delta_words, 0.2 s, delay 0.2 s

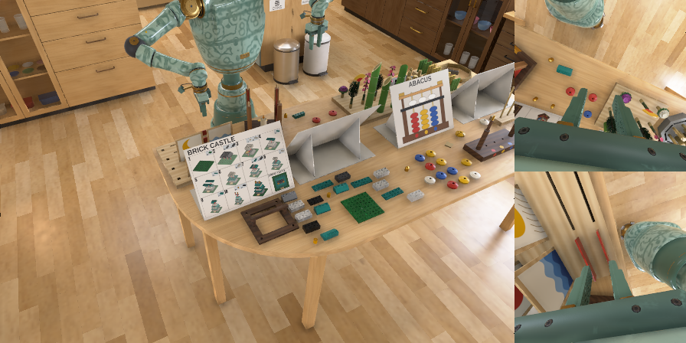R -280 1045 1516, 0 100 0, -36 0 93, 28. L 275 879 1843, 0 100 0, 80 0 60, 40. Base. Camera 1209, -1 69 72, 100 2 0

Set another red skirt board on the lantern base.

R down 33 away 6 ccw 7 L right 0 B500500500
